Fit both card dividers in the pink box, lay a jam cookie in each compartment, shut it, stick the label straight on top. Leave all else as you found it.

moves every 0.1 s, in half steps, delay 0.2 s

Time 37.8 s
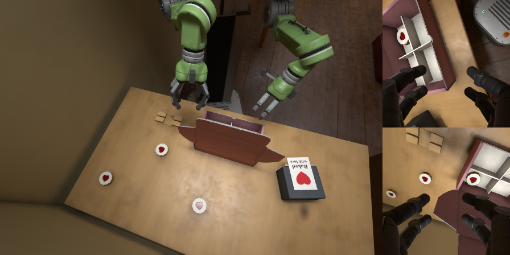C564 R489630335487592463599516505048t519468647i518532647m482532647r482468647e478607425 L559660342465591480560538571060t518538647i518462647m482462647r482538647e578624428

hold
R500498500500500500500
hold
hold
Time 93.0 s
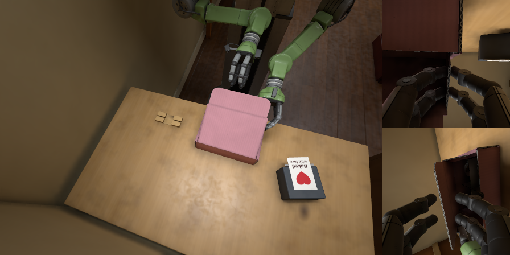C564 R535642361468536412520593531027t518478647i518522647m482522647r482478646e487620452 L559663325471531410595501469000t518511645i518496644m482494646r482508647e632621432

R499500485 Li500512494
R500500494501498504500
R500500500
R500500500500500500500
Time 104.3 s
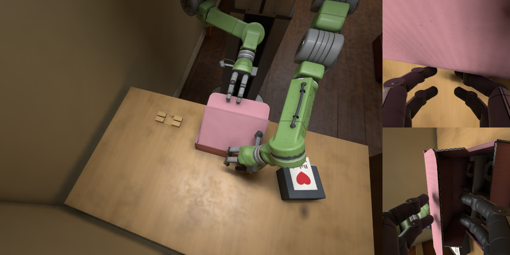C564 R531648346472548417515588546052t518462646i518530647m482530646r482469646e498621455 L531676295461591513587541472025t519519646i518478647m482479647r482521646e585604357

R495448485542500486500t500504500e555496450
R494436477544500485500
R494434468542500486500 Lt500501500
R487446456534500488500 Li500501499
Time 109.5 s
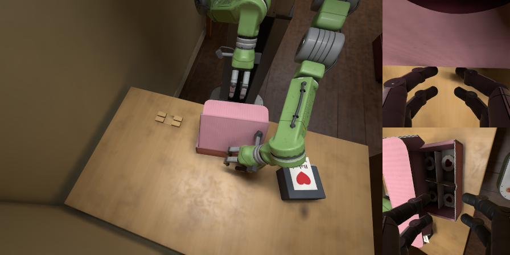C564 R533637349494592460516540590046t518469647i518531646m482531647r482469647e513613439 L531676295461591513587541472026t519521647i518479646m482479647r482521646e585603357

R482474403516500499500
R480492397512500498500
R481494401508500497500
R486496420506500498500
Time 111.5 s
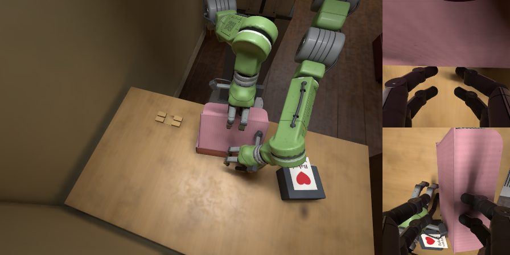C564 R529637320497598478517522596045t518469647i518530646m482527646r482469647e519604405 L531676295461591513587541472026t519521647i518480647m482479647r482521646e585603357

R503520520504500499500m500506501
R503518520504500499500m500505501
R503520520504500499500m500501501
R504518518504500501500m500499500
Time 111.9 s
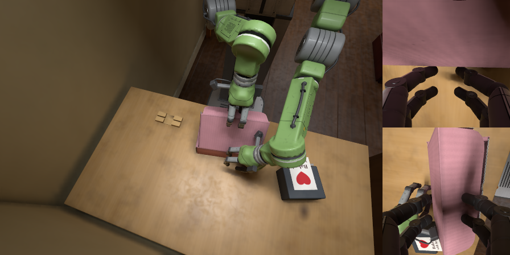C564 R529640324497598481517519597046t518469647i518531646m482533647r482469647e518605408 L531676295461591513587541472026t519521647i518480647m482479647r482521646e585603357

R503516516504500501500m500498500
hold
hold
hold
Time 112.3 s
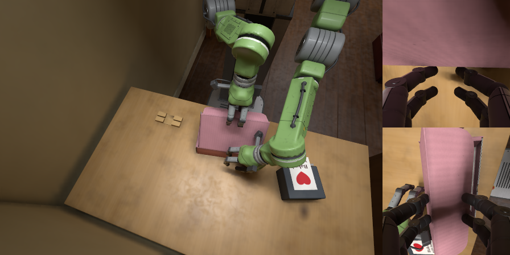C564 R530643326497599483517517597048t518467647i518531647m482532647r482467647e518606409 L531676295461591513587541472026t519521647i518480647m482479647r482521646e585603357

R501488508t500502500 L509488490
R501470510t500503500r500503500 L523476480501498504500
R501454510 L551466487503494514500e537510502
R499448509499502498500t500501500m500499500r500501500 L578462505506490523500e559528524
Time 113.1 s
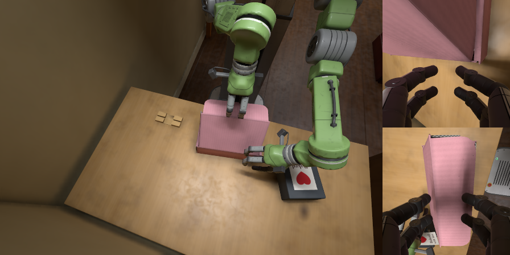C564 R526631329501599485520515597046t518470647i518531647m482531647r482470647e516599410 L550666294444582513580557482026t519521647i518480647m482479647r482521646e598606362

R388516513509516463500 L579458545508476531500
R386518513507516464500 L567460562504474530500
R388516513507514464500 L555466576500472530500
R391516514505514465500e440496478 L541472579498474526500
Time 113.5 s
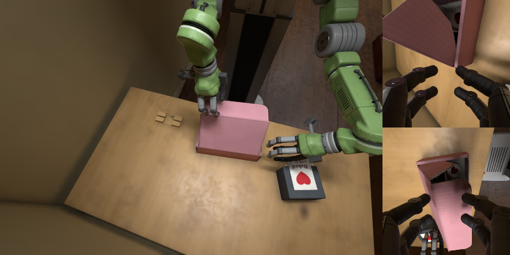C564 R506634331524596489532503595046t518469647i518531647m482531647r482470647e506597410 L566657302427568505568573497026t519521647i518479647m482479647r482521646e608610376

R393516515500512464500 L514486561500482519500
R399520513496508463500 L493498536499490511500
R427530502486504465500 L487504517
R462542488476504468500
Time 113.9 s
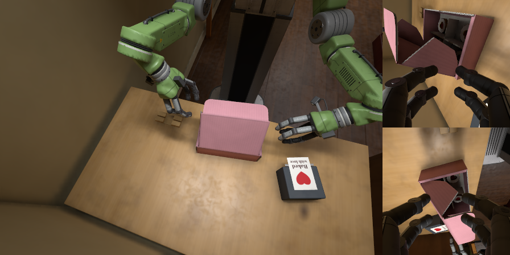C564 R485637334548587488538492592046t518469647i518531647m482531647r482470647e494596406 L570653313419558493558581505026t519521647i518480647m482479647r482521646e609614394

R501560472475506475500
R525568462479508482500
R537558466486508490500
R535538480492506496500 L503498501
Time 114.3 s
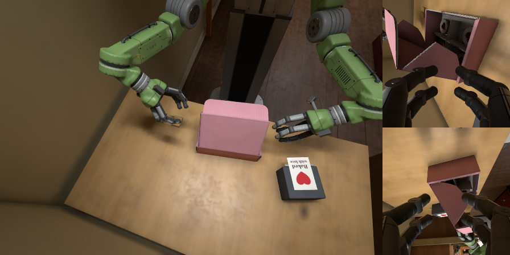C564 R482648328563573474540498592046t518469647i518531647m482531647r482470647e489604406 L569654314419558493558582505026t519521647i518480647m482479647r482521646e609614395

R525518492496502499500
hold
hold
hold
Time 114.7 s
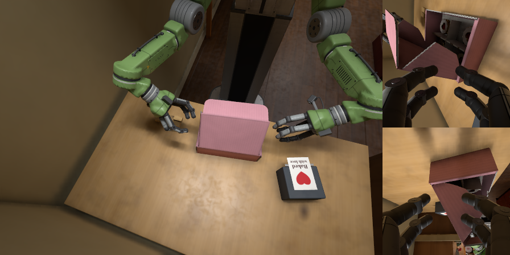C564 R487653325565570470542500591046t518469647i518531647m482531647r482470647e490607407 L569654314419558493557582505026t519521647i518480647m482479647r482521646e609614395

hold
hold
R503496503
hold
hold
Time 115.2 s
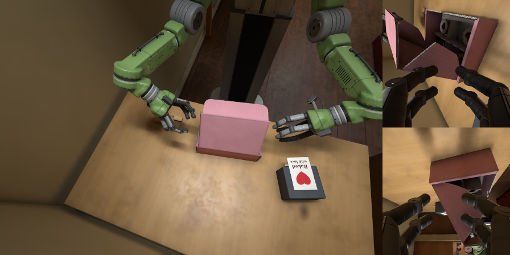C564 R487653325564570470542500591046t518469647i518531647m482531647r482470647e491607407 L569654314419558493557582505026t519521647i518480647m482479647r482521646e609614395

hold
R506498504 L494496508
R511498507 L487496513
R517498507 L483496512
R520498504 L482498510
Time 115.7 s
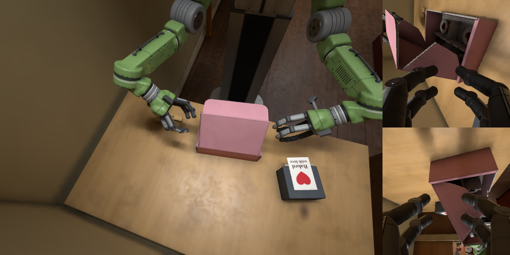C564 R488652325564570470542500591046t518469647i518531647m482531647r482470647e492608408 L568654314419558493557582505026t519521647i518480647m482479647r482521646e609614396

R520500502 L484498508
R517500501 L485502507
R513500502 L489502506501500502500
R511500502 L492502507i500498500
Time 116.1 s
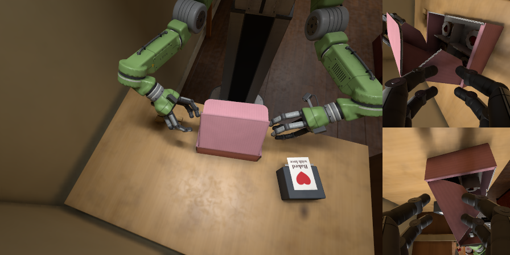C564 R491652326564571470542500591046t518469647i518531647m482531647r482470647e493609409 L565653316419558493557582505025t519521647i518480647m482479647r482521646e608614397

R508504506 L494504508
R508508510m500502500 L498508511
R506512513 L501512515i500496501
R505514515 L501514516
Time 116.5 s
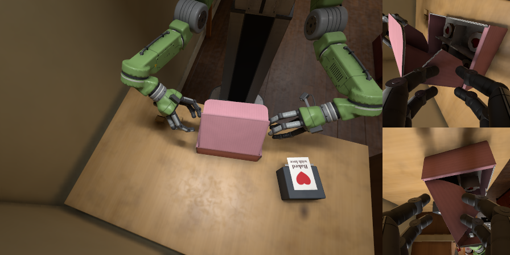C564 R493653326564571470542500591046t518469647i518531647m482530647r482470647e494609410 L563654317418557493557582505024t519521647i518481646m482479647r482521646e608615399

R505520520 L503520520i500495501
R505524521m500503501 L503526522
R506530523 L504530524i500494502
R506532523 L503530522
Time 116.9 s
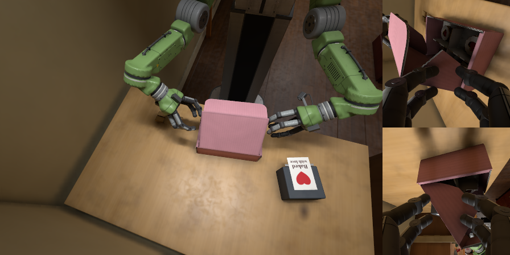C564 R494657329564570470542500591046t518469647i518531647m482530646r482470647e496611413 L564658320418557493557582505024t519521647i518481646m482479647r482521646e607616402

R503536522m500504501 L503532520
R502534518 L504534518
R503534516 L503536516i500496501
R503532514 L503534514
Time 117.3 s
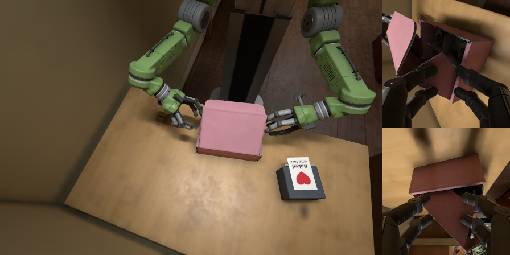C564 R494663333564570470542500591046t518469647i518531647m482530647r482470647e497614416 L564664324418557493557582505026t519521647i518479647m482479647r482521646e607617405

R501530510 L503530509
R501526508 L503526508
R500522506 L502522506i500499500
R499516504501502502500m500500499 L502518506
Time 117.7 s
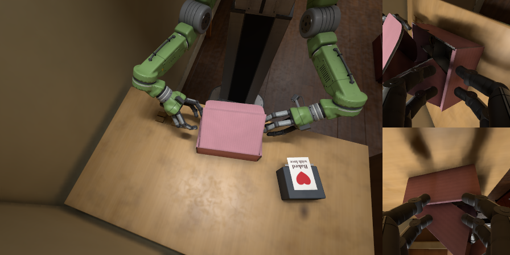C564 R494670335565570470542500591046t518469647i518531647m482532647r482470647e498616417 L565671326418557493557582505029t519521647i518477647m482479647r482521646e607619405

R501508502m500498500 Li500502499
R501502502 Li500503499
hold
Rm500499500 Li500502500
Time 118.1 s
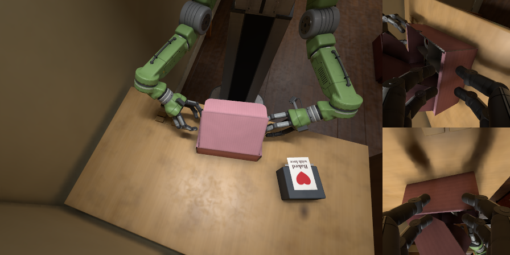C564 R495673336564571470543500590046t518469647i518531647m482532647r482470647e498617417 L565674327418557493557582505029t519521647i518477647m482479647r482521646e607619406

hold
hold
hold
L502498499
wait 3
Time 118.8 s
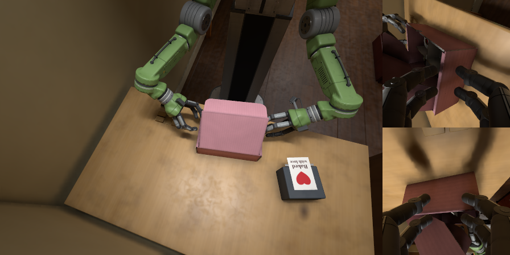C564 R494673336564571470543500590046t518469647i518531647m482531647r482470647e498617417 L565674327418557493557582505026t519521647i518479647m482479647r482521646e607619405

R483486506501498502500 L520488497502502499500
R467468507501496504500 L538478487505506503500
R472442505502490518500 L539478466517516507500
R491422503505482532500 L528484451529526511500
R504414501507478538500 L516484440534528512500
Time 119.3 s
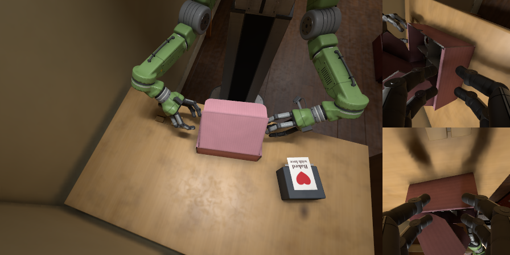C564 R490669337563572471541500591046t518469647i518531647m482531647r482470647e496614416 L570671325417556497556583506026t519521647i518479647m482479647r482521646e609618398

R508414499508480537500 L509484440533526510500
R513414500508482535500 L495478441528520503500
R525408500507484538500 L465464434518506492500
R545410495505488539500 L436456431506492479500
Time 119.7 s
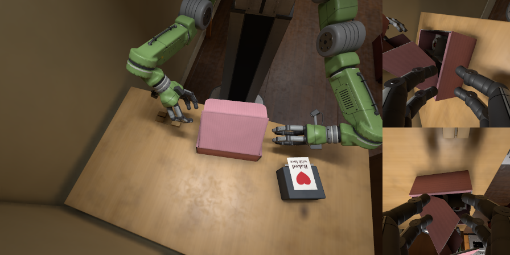C564 R490652337545588482528506596046t518469647i518531647m482531647r482470647e500607415 L573668314415546525551585516026t519521647i518479647m482479647r482521646e614609366

R573428486500494536500 L421456440494480468500
R595450476494498532500 L415460449483474462500
R609468472491500529500 L407472451473478456500
R612476468490500527500 L405488450468492454500
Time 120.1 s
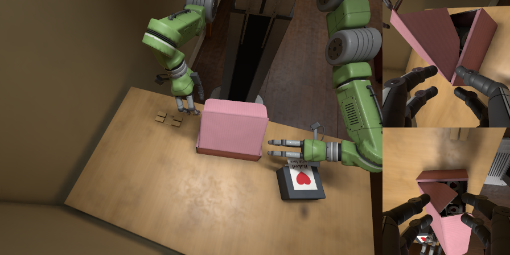C564 R500637334521597485520511598046t518469647i518531647m482531647r482470647e507603414 L560661300422558521562575522026t519521647i518479647m482479647r482521646e607606363

R611482467490500527500 L418516456466514455500
R599488469491500522500 L436540467468532456500
R571502478492500515500 L452552484475536464500
R541512490496500508500 L460554501482530472500
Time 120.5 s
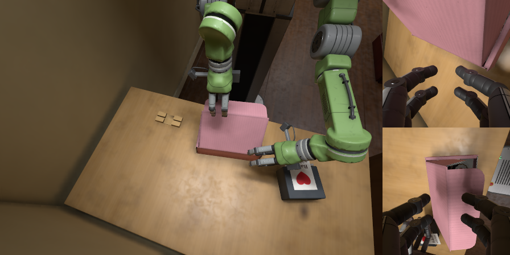C564 R522632328502598479516521596046t518469647i518531647m482531647r482470647e516603411 L544662291444582507583556507026t519521647i518479647m482479647r482521646e594604360

R517510501 L466554518489518485500
R504502505498500501500 L472546529494508494500
R499498504 L486528532
L496510527
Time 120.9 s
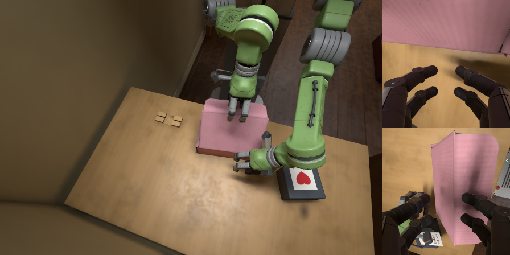C564 R530634325496597476516524596046t518469647i518531647m482531647r482470647e518604410 L536674291459591507590541486026t519521647i518479647m482479647r482521646e588605359

L503500516
L502498506500500500500
hold
hold
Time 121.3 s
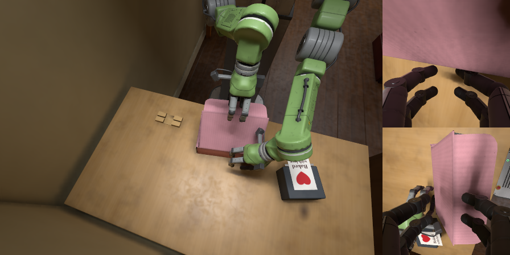C564 R529634325496597476515524596046t518469647i518531647m482531647r482470647e518604410 L535676295460591506590541486026t519521647i518479647m482479647r482521646e588607362

hold
hold
R499498504
hold
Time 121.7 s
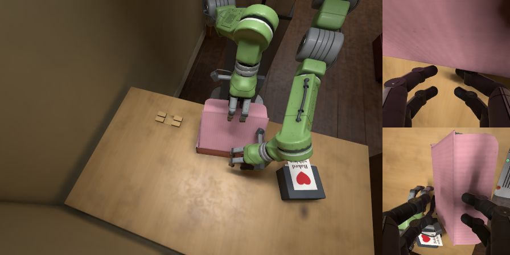C564 R529634325496597476515524596046t518469647i518531647m482531647r482470647e518604410 L535676295460591507590541486026t519521647i518479647m482479647r482521646e588607362

hold
R499516498 L501500504
R499534498500502500500 L500500506
R501542510
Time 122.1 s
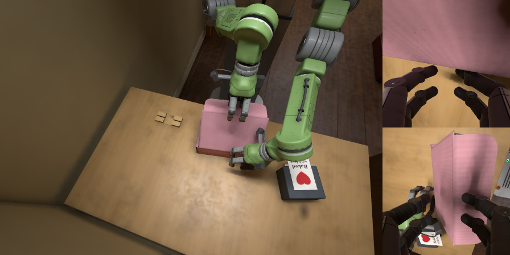C564 R529635325496597476515524596046t518469647i518531647m482531647r482470647e518604410 L535676295460591507590541486026t519521647i518479647m482479647r482521646e588607362

R504538524
R506538532 L501498504
R507538533
R505538532502500499500
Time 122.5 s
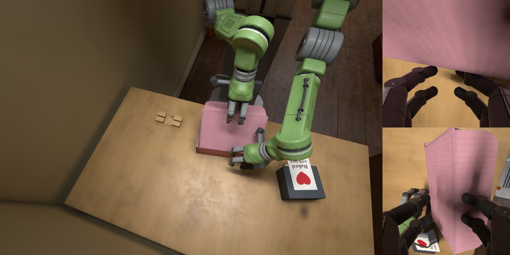C564 R530643328496597476516524596046t518469647i518531647m482531647r482470647e518608414 L535676296460591507590541486026t519521647i518479647m482479647r482521646e588607363

R505538532504500499500
R506538530504500501500
R505538528 Lt499500499
R503532522492500501500
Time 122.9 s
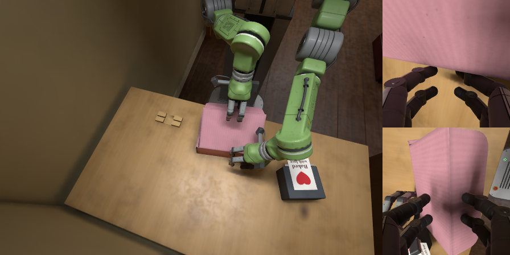C564 R531651334497598478516522596046t518469647i518531647m482531647r482470647e517611420 L535676296460591507590541486026t519521647i518479647m482479647r482521646e588607363

R503524516480500503500
R501518510470500506500
R500514506467500507500
R500514506466500505500r500499500
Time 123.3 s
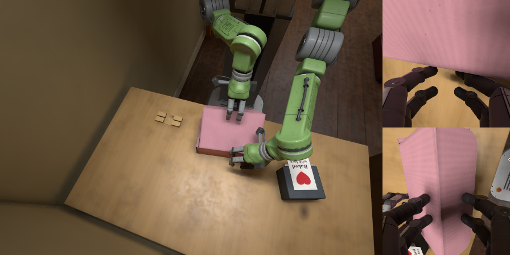C564 R532656337495594467516533593046t518469647i518531647m482531647r482469647e515616430 L535676296460591507590541486026t518521646i518479647m482479647r482521646e589607363

R499516504466500505500 Lt501500501
R501516502466500505500
R501514502467500507500
R501510502472500505500
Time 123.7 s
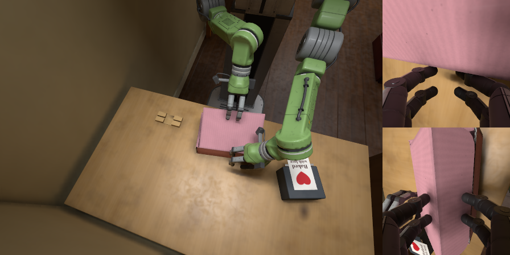C564 R531659337491584447514554583047t518469647i518531647m482531647r482469647e511620442 L535676296460591507590541486026t518521647i518479647m482479647r482521646e588607363

R501510502476500504500
R500512500472500505500t500501499r500501500
R500516500466500505500m500499500
R499518504468500505500 Lt500499499
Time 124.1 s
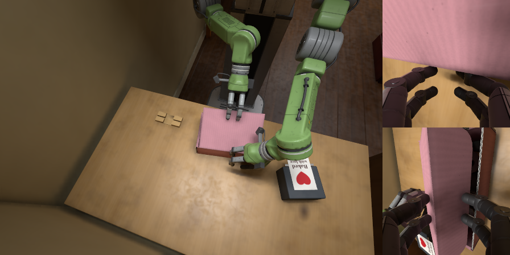C564 R531660337489573432512569572047t518468647i518531647m482531647r482468647e508622450 L535676296460591507590541486026t519521647i518479647m482479647r482521646e588607363

R502518506476500504500
R503518508486500503500
R503516508496500501500
R501510508514500497500t500502500
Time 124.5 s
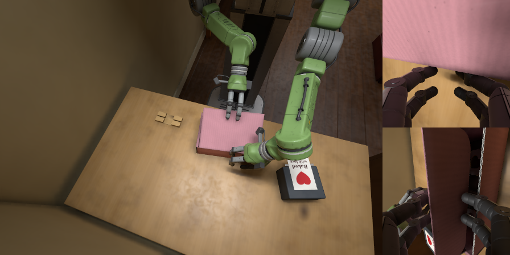C564 R531663338487560421510580559047t518468646i518531647m482531647r482468647e504623455 L535676296460591507590541485026t519521646i518479647m482479647r482521646e588607363

R501504508530502494500r500502499
R503500508538500493500t500501500i500498499m500497499r500503499
R503502508538500493500t500505499i500492498m500492498r500508498
R502508506526500495500t500506499i500490498m500490498r500510498
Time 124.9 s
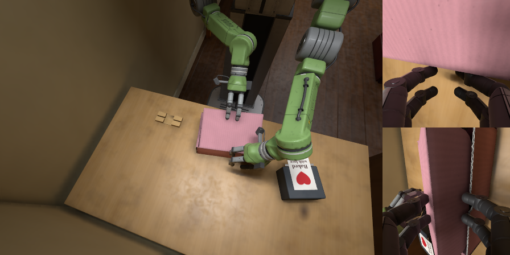C564 R532665339489572432512569571048t518468646i518531647m482531647r482468647e506622452 L535676296460591507590541486026t519521646i518479647m482479647r482521646e588607363

R502514506t500506499
R500514506t500506499i500494499m500494499r500509499
R500506506
Rt500503500i500499500m500499500r500505500
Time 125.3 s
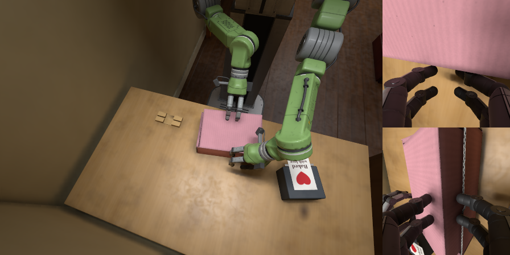C564 R532667340490580440514560579034t518472646i518522645m482523645r482473646e508622449 L535676296460591507590541486026t519521646i518479647m482479647r482521646e588607363

Rt500501500i500501501m500501501r500503500
Rr500501500 L500496500t500502500i500498500m500498500r500502500
R501502502i500501500m500501500 L502486489498496501500
R503504503t500499500m500500499r500500499 L506474481497488503500
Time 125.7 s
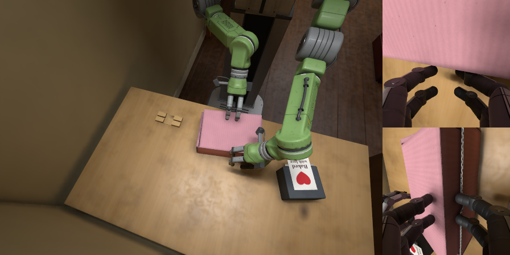C564 R532667341490580440514560579033t518473646i518522645m482523646r482474646e508622449 L535676296460591507590541486026t519521646i518479647m482479647r482521646e588607363

R504506505m500501499r500499500 L520470491494474506500
R502508506t500498500i500502500m500502500r500498500 L537472511493460511500
R503512508t500497500i500503500m500503500r500498500 L553472526490446514500
R503518509t500494500i500510501m500510501r500494500 L562468532486436515500
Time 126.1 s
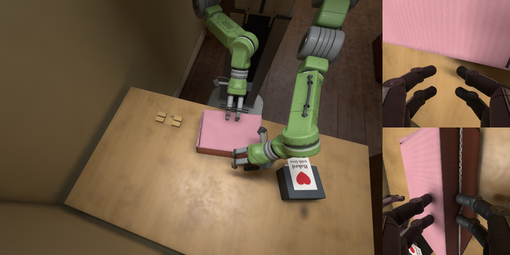C564 R532668341490580440514561578034t518472646i518522645m482522644r482472646e508622449 L539671294456590496590544499029t519523646i518477647m482477647r482523646e592609369

R503524509t500493500i500515502m500514502r500493500 L567472536486430515500
R501528510t500493501i500519503m500519504r500494501 L572478537488430515500t500502501
R501532508t500494501i500524504m500523505r500495501 L570484533489436512500
R500538506i500528505m500527505 L569492529488442508500
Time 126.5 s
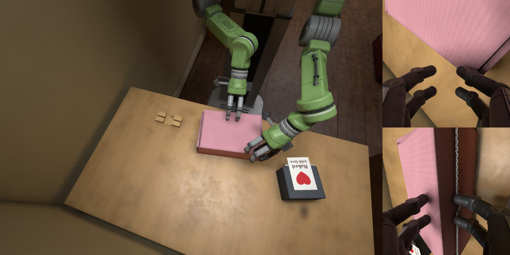C564 R532670342490579439514561578039t518464646i518519642m482519642r482465646e507622450 L552665300455583467577554534029t519522646i518477647m482477647r482523646e602616393

R499544504t500501500i500532505m500531505 L568500528488446508500
R499546504i500536505m500536506 L570504525484444510500
R499550504t500503500i500540505m500540506r500501500 L573508524479440513500
R499552504t500503500i500545505m500544505r500502500 L572510520472438518500
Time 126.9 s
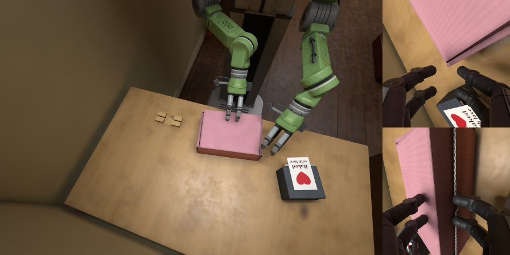C564 R533670343490578439513562577040t518461647i518517641m482517641r482462647e507622450 L566663306468577445555563555030t518523647i518477647m482477647r482523646e608617413

Ri500548504m500548505r500503500 L567510517469440521500
Rt500503500i500551504m500550504 L561512513468442524500
Rt500504500i500553503m500552503r500503500 L553512505469450521500
Ri500555502m500554502r500504500 L542512499474458517500
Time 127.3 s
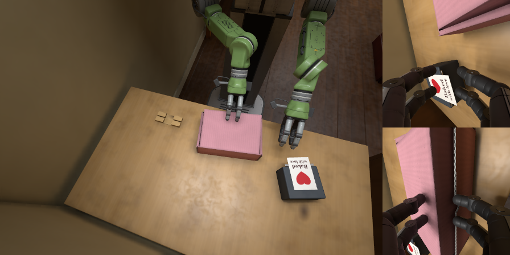C564 R533670343490578438513562577040t518462647i518518641m482518641r482463647e507622450 L581664310487560421520580557030t518523647i518477647m482477647r482523646e614617430

Ri500556500m500555500 L527514487481470513500
Ri500557499m500556499 L517514475488482508500
Rt500502499i500556499m500556499 L507512478
R500504494500500500500t500503499i500552499m500552499r500504499 L499502496502502499500
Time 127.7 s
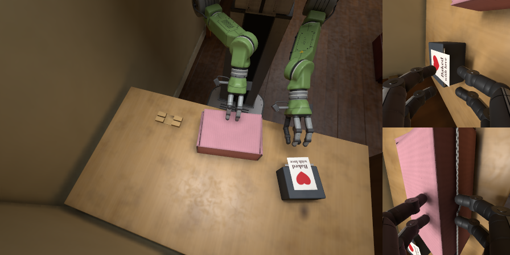C564 R533669343490578439513562577042t518465647i518523642m482523642r482465647e507622450 L587666309500547412500588547030t518523647i518477647m482477647r482523646e617620432

R501504491500500500500m500550500
Rt500501500i500541498r500502500 L499502498
R499528490i500509500m500510500r500500501
Ri500472504m500472504r500499500
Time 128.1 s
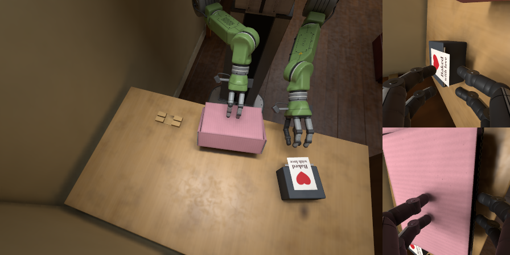C564 R533670343490580440513560579085t518468646i518569643m482569643r482468646e508622450 L587666309499548412501588548030t518523647i518477647m482477647r482523646e617620433

Ri500464504m500464504r500499500
Ri500470502m500469502
Ri500484500
hold
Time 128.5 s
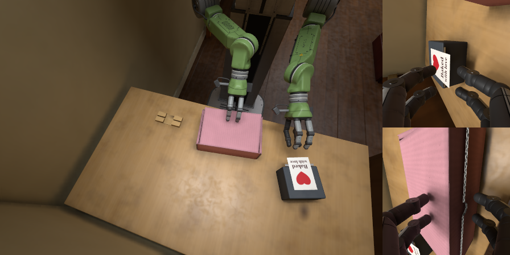C564 R533670342490579439513562578057t518467646i518540647m482540647r482467647e507622450 L587666308499548412501588548030t518523647i518477647m482477647r482523646e617620433

Ri500496500m500496500
R500500506i500497500
R500502519502502499500i500497500m500497500
R499506523m500499500
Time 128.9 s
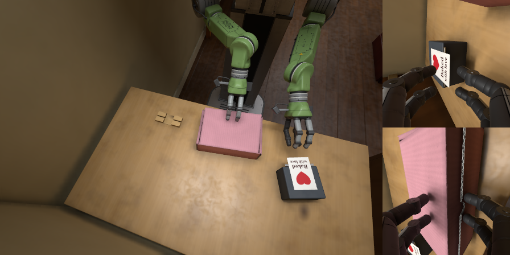C564 R533670342490579439513562577051t518467646i518534647m482534647r482467647e507622451 L587666308499548412501588548030t518523647i518477647m482477647r482523646e617620433

R501512516i500499500
R501516510500502500500i500501500
R500516506i500501500
R499512504 L500500500
